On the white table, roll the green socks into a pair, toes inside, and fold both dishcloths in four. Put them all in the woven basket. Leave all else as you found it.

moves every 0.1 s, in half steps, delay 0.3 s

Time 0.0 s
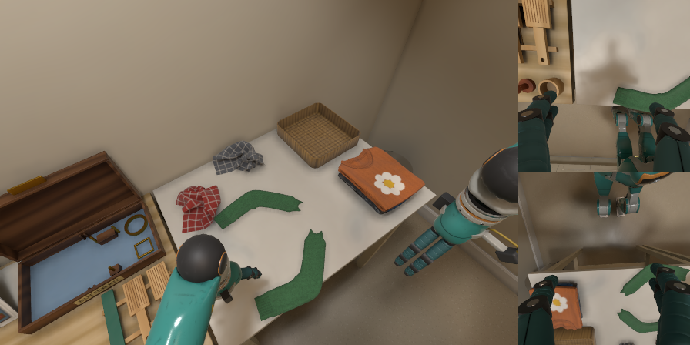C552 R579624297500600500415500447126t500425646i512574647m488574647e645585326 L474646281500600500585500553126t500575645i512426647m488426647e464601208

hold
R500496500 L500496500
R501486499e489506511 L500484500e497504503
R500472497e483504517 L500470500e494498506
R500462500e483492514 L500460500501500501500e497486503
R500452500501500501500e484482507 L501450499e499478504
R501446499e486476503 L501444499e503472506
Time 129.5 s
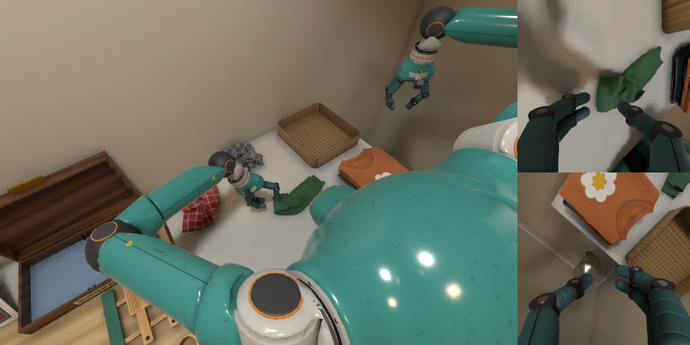C552 R604627412500600500403500523031t500475645i512524647m488524647e664566368 L499673357549587506586450510039t500529645i512472647m488472647e428606294

L506504499
hold
hold
Lt500495500i500504500m500504500
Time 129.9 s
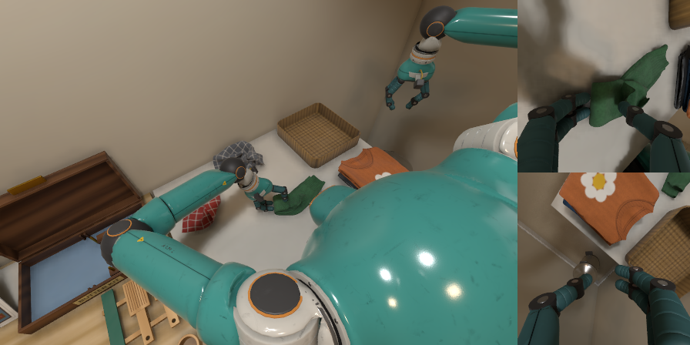C552 R604627412500600500403500523031t500475645i512524647m488524647e664566368 L503677357549587507586450511039t500529645i512473646m488473646e430609296

hold
L500502500m500504500
Lt500495500i500504500m500504500
Lt500495500i500504500m500504500
Lm500504500
Lt500496500i500504500m500504500
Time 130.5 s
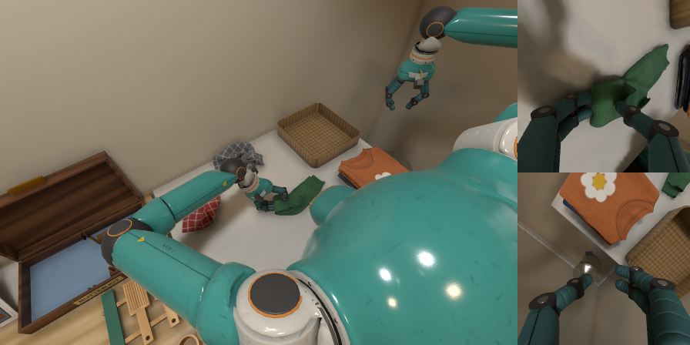C552 R604627412500600500403500523031t500475645i512524647m488524647e664566368 L503678357549587507586450511030t500524645i512477646m488477646e430609296

Lt500496500i500504500m500504500
Lt500496500m500504500
Lt500496500i500504500m500504500
Lt500496500i500504500m500504500
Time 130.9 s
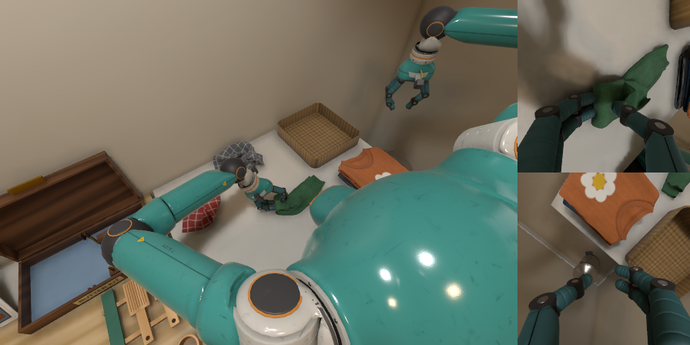C552 R604627412500600500403500523031t500475645i512524647m488524647e664566368 L503678357550587507586450511020t500519645i512481646m488482646e430609296

Lt500496500m500504500
Lt500496500i500504500m500504500
Lt500496500i500504500m500504500
Lt500495500i500504500m500504500
Lt500495500i500504500m500505500
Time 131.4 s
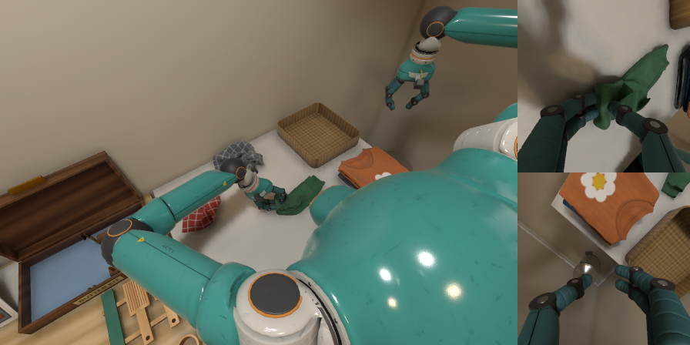C552 R604627412500600500403500523031t500475645i512524647m488524647e664566368 L503678357550587507586450511009t500513645i512486646m488487646e430609296

Lt500495500i500504500m500505500
Lt500494500i500505500m500506500
Lt500498499i500506500m500507499
Lm500508499
Li500508499m500509498
Li500508499
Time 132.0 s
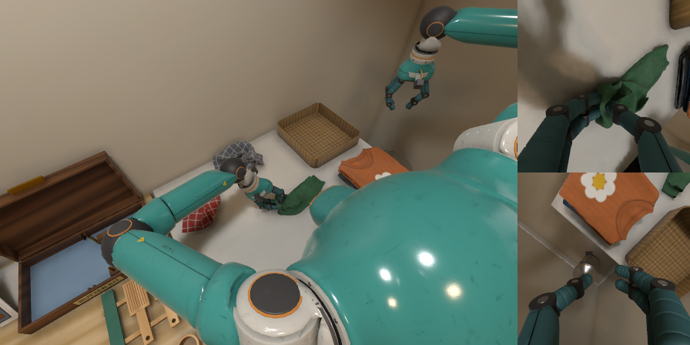C552 R604627412500600500403500523031t500475645i512524647m488524647e664566368 L503678357550587507586450511003t500510647i512490648m488490648e430609296

Li500508499
Lt500491496i500505497m500506497
Lt500486495i500508496m500509496
Lt500483493i500510494m500512494
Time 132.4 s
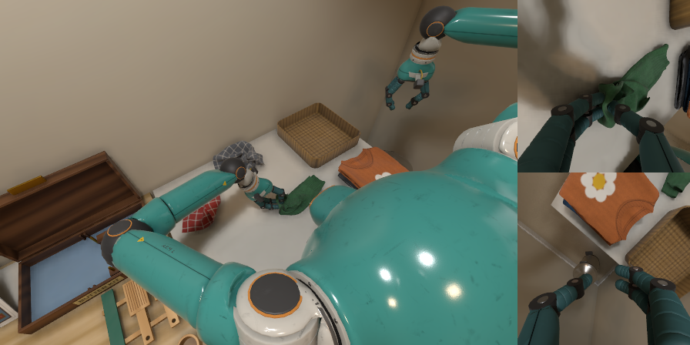C552 R604627412500600500403500523031t500475645i512524647m488524647e664566368 L503678357550587507586450511002t500514647i512494649m488494648e430609296

L504488501497498510500
L513468505495496529500
L524454509493492545500m500512495e535428581
L530450511488486554500
L532454515486482557500
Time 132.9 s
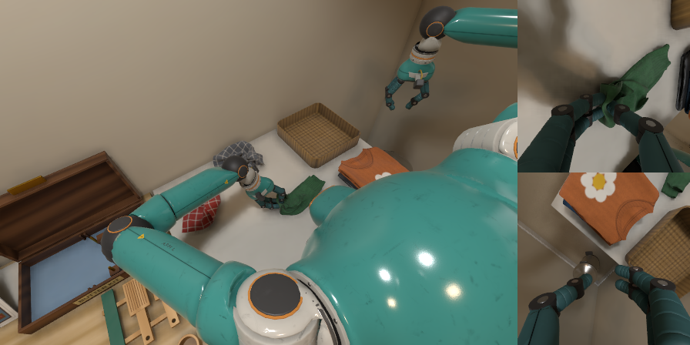C552 R604627412500600500403500523031t500475645i512524647m488524647e664566368 L504674358541591506590459513000t500512647i512494647m488494648e431605300

L538464517486480557500
L544480519484476556500
L547498521480474555500
L547516524478474551500
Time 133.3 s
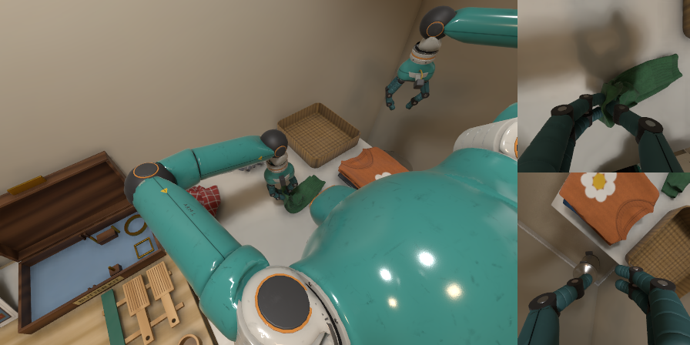C552 R604627412500600500403500523031t500475645i512524647m488524647e664566368 L510665361499600499596501527000t500511647i512494647m488494648e448590323

L546532523477474548500
L541540519478476544500
L536544516482480536500
L529540512487486526500
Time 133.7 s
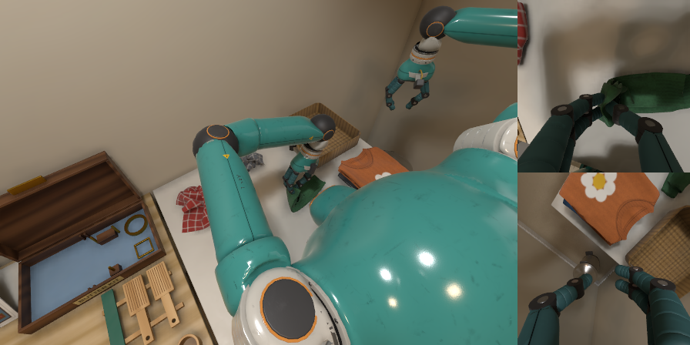C552 R604627412500600500403500523031t500475645i512524647m488524647e664566368 L520668365463590479580543542000t500510646i512494647m488493648e481591340

L515522507
hold
hold
L499502502500500500500
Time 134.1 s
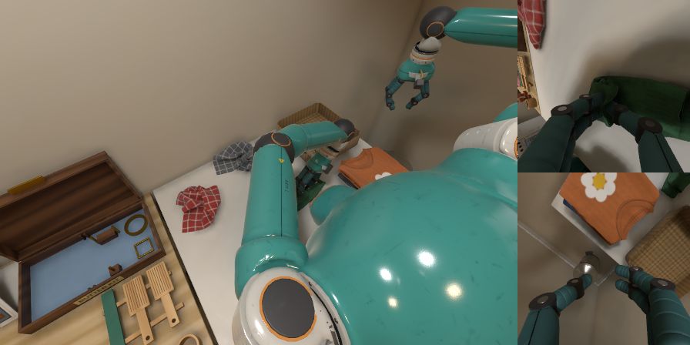C552 R604627412500600500403500523031t500475645i512524647m488524647e664566368 L525675367449579465565562544000t500510646i512494647m488493648e503601341

hold
L500500500
hold
hold
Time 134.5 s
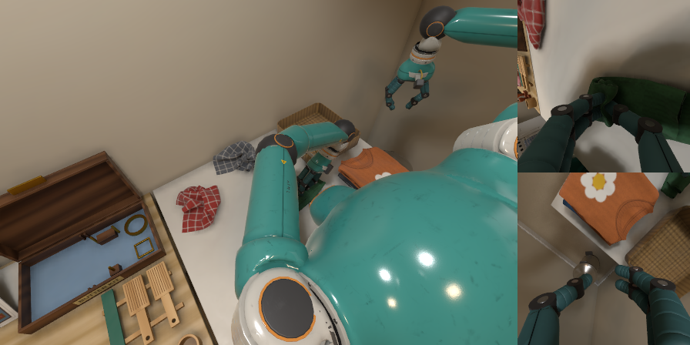C552 R604627412500600500403500523031t500475645i512524647m488524647e664566368 L525675367449579465565562544000t500510646i512494647m488493648e504601341

hold
Lt500488495i500509496m500511495
Lt500497497i500500498m500502497
Lt500509499i500488499m500489498
Lt500515499i500483499m500483498
Lt500516500i500483500m500482499
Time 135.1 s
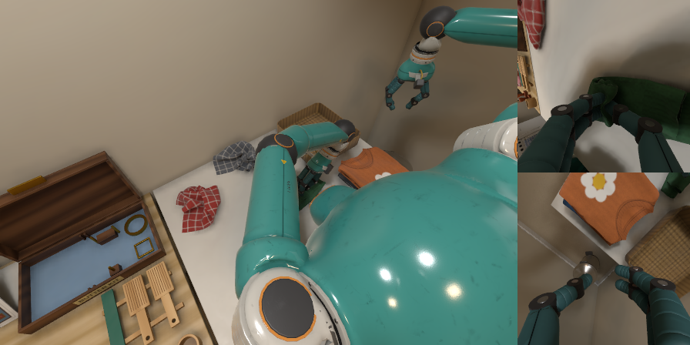C552 R604627412500600500403500523031t500475645i512524647m488524647e664566368 L525675367449579465565562544000t500510646i512493648m488493648e503601341

Lt500510500i500489500m500489500
Lt500503500i500496500
hold
L505496504
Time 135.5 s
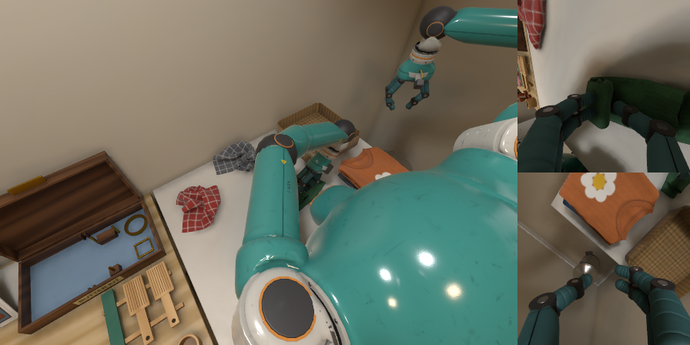C552 R604627412500600500403500523031t500475645i512524647m488524647e664566368 L525675367449579465565562544031t500525645i512477647m488476646e503601341

L517486511m500501500
L523470516505500494500
L514452511514500478500e454434507
L496444502523502464500e398412504
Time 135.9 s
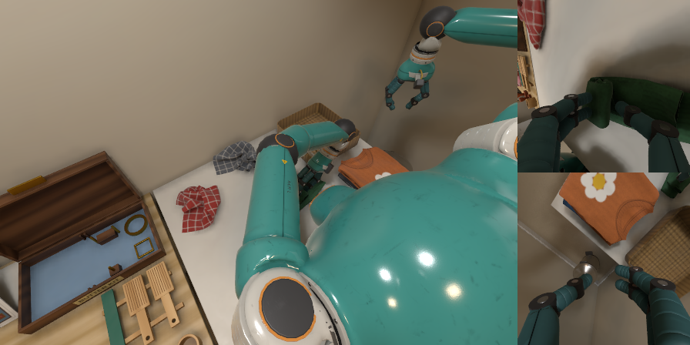C552 R604627412500600500403500523031t500475645i512524647m488524647e664566368 L527673368449579465565562544032t500525645i512476647m488476646e505600341

L480446490526510457500
L469458481524516453500e348458470
L462470478523520452500e345486452
L456484475523522452500e351506437
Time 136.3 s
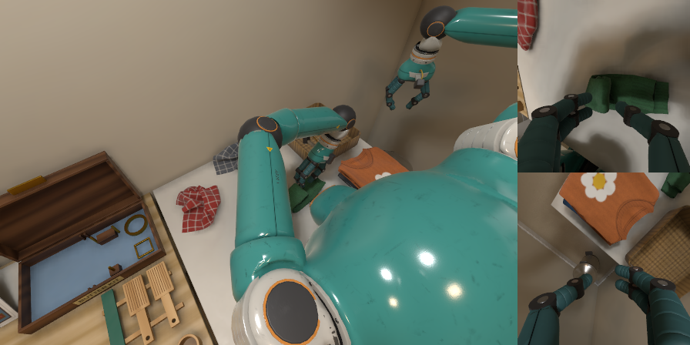C552 R604627412500600500403500523031t500475645i512524647m488524647e664566368 L527663369468593480579538549032t500525645i512476647m488477646e487585341

L451492475523520452500
L450502476523514452500
L449512478521506450500
L449518478518502451500
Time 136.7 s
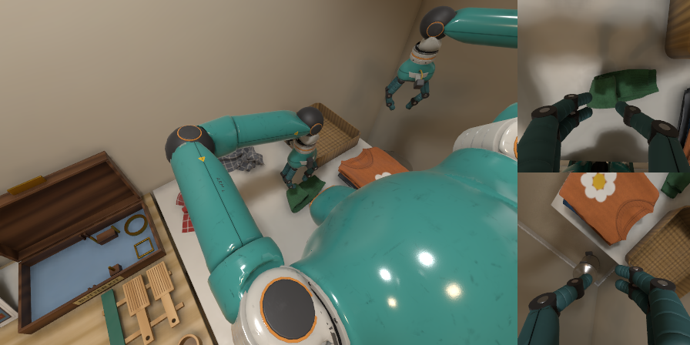C552 R604627412500600500403500523031t500475645i512524647m488524647e664566368 L519659365502600500592498538032t500525645i512476647m488477646e454585327

L452520480516500457500
L463518486512498469500
L481510495507498485500
L496504499
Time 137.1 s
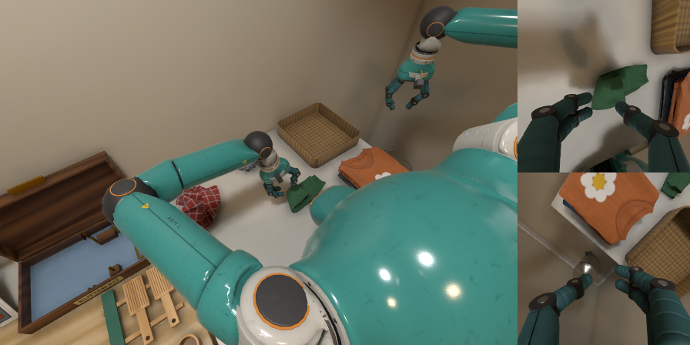C552 R604627412500600500403500523031t500475645i512524647m488524647e664566368 L508662360537592514586460532032t500525645i512476647m488477646e431595303

hold
hold
L500500500
L500500500498502499500t500503500i500497500m500497500
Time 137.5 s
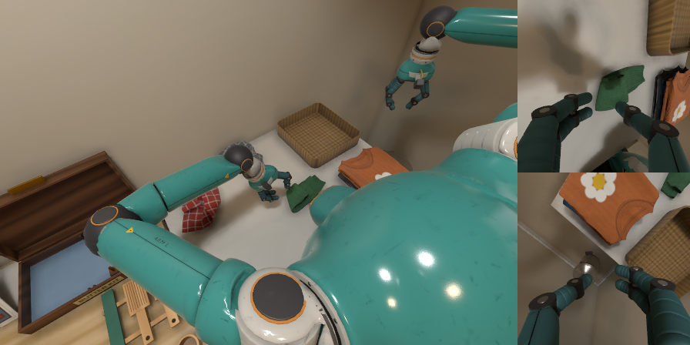C552 R604627412500600500403500523031t500475645i512524647m488524647e664566368 L506663360543588517583453531032t500525645i512476647m488477646e428598297

L511518499500510497500t500506500i500494500m500493500
L525542497502518494500t500506500i500494500
L531552499502516494500
L532552502500510497500
L530542503500504500500
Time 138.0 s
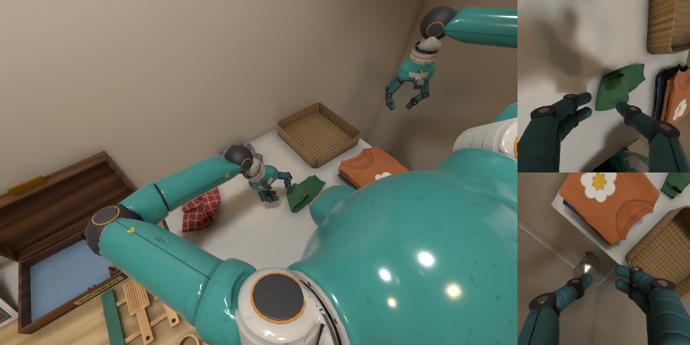C552 R604627412500600500403500523031t500475645i512524647m488524647e664566368 L508666359546588515584452527039t500529645i512473647m488473646e430602299

L526532505
L516520502
hold
hold
